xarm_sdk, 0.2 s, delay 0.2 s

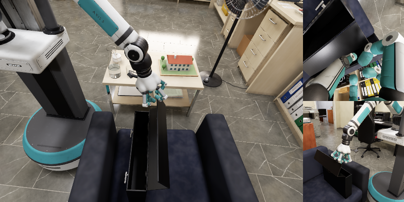R 142 683 789, 3 31 -95, -6 95 31, 20, tips 0 0 146, 26 -8 108, 16 21 109, -16 22 108, -25 -8 108. Camera 609 681 1312, -66 -1 -75, -9 99 7
arm.set_servo_cartesian([142.1, 682.9, 788.8, 162.0, 3.0, -177.1])
arm.set_gripper_position(105)
arm.move_thumb(0.0, 0.1, 146.5)
arm.move_index(25.6, -8.4, 108.1)
arm.move_middle(15.7, 21.4, 108.6)
arm.move_ring(-15.8, 21.6, 108.4)
arm.move_little(-25.3, -8.2, 108.1)

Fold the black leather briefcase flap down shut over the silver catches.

arm.set_servo_cartesian([141.6, 691.8, 765.4, 161.0, 2.9, -177.1])
arm.set_gripper_position(106)
arm.move_thumb(0.0, 0.4, 146.6)
arm.move_index(25.8, -8.6, 108.2)
arm.move_middle(15.9, 21.2, 109.4)
arm.move_ring(-15.9, 21.9, 108.8)
arm.move_little(-25.7, -8.4, 108.9)
